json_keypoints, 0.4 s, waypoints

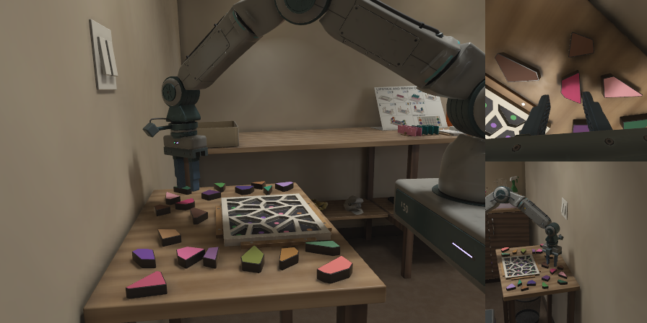R 635 -219 61, -1 1 -100, 74 -68 -1, 42. Base. Camera 494 641 288, 1 -98 -20, -100 0 -3
{"arm": {"points": [636.8, -220.2, 181.1, 612.3, -198.2, 61.6, 658.2, -240.5, 60.7]}, "base": [0.0, 0.0, 0.000]}

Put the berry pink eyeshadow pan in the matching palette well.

{"arm": {"points": [638.9, -220.8, 179.3, 615.1, -198.6, 59.6, 661.4, -240.5, 58.9]}, "base": [-0.1, 0.0, 0.000]}
